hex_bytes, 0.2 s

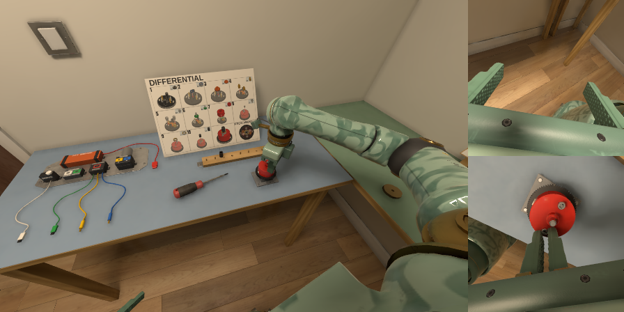R 125 442 386, -1 100 1, 53 0 85, 8. L -211 625 40, 45 52 73, 88 -9 -47, 110. Base. Camera 1323, 0 71 71, 100 0 0

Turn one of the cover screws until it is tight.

8037E27FE7F77F9C7DF05800800800800800800000800800800
